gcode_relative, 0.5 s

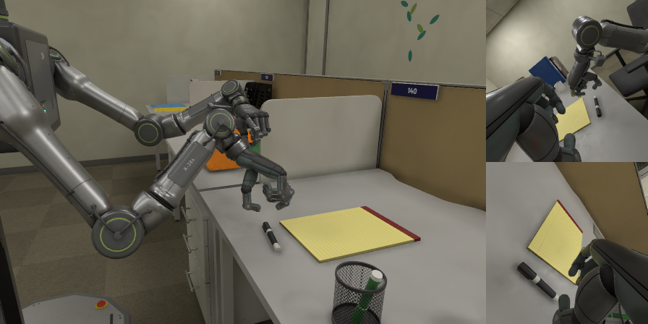R 660 -391 80, -6 -35 -93, 99 -17 0, 22, tips 20 28 128, 20 84 129, 7 52 89, -12 48 79, -26 47 71. L 711 -144 180, 4 -40 -91, -3 91 -40, 24, tips 19 -27 128, 20 -85 130, 7 -52 88, -12 -47 79, -25 -46 71. Camera 347 -1085 437, 32 90 -29, 94 -34 -1

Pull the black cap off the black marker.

T1 G91 G1 X15.4 Y32.3 Z-43.8 A-0.4 B-0.1 C-0.5 S21.4
T1 M100 (index) 0.0 -1.1 0.1
T2 G91 G1 X-0.1 Y-0.4 Z0.4
